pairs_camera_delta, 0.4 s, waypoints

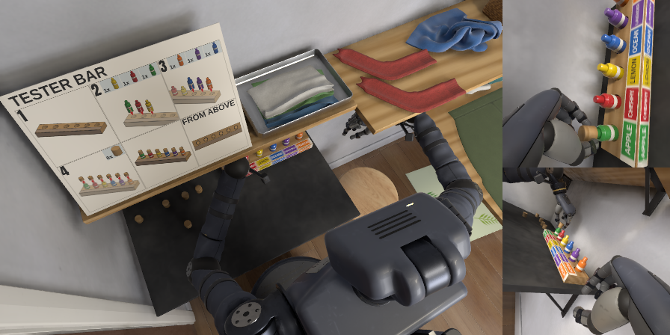R 360 -120 1177, -51 45 73, -86 -33 -39, 10, tips 15 29 124, 15 65 125, 6 43 74, -10 40 66, -21 39 60. L -69 -30 1121, -38 28 88, -32 85 -41, 8, tips 15 -30 124, 15 -63 125, 7 -45 63, -10 -43 56, -22 -42 51. Base. Camera 1085, 0 -43 -90

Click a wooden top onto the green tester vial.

R: thumb thumb_x=+0 thumb_y=+1 thumb_z=+0 index index_x=+0 index_y=-1 index_z=+0 middle middle_x=+0 middle_y=+0 middle_z=-1 little little_x=+0 little_y=+0 little_z=+0 | L: position x=+0 y=+2 z=+4 grip=-8 thumb thumb_x=+1 thumb_y=-11 thumb_z=-3 index index_x=+2 index_y=+11 index_z=-3 middle middle_x=+0 middle_y=+0 middle_z=+0 ring ring_x=+0 ring_y=+0 ring_z=+0 little little_x=+0 little_y=+0 little_z=+0 | base forward=+0 left=+0 turn_left=+0.0
